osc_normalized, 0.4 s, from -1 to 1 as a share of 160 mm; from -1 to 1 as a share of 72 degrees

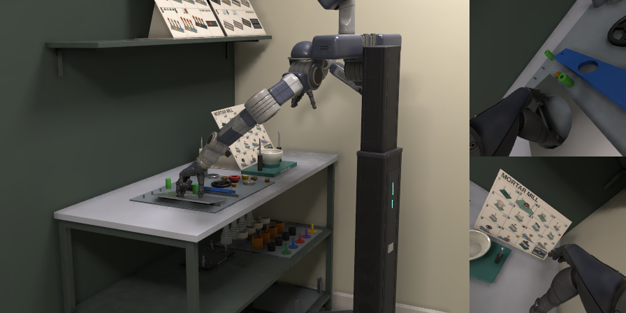R 457 -397 276, 0 0 -100, 100 -1 0, 96, tips 15 -12 123, 21 106 124, 4 106 125, -13 107 122, -28 104 102. L 428 448 27, -1 15 -99, -100 -4 0, 77, tips 17 -8 127, 23 -100 125, 7 -99 126, -10 -40 66, -22 -40 59. Base. Camera -1105 2174 644, 60 -78 -20, -79 -61 -1

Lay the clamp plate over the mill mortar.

[0.000, 0.000, 0.000, 0.000, 0.000, 0.000, -1.00, 0.000, 0.000, 0.000, 0.000, 0.000, 0.000, 0.000, 0.000, 0.000, 0.000, 0.000, 0.000, 0.000, 0.000, 0.000, 0.000, -0.003, 0.036, 0.000, 0.000, 0.000, -1.00, 0.000, 0.000, 0.000, -0.008, 0.026, 0.013, 0.000, 0.000, 0.000, 0.000, 0.000, 0.000, 0.000, 0.000, 0.000, 0.000, 0.000, 0.000]
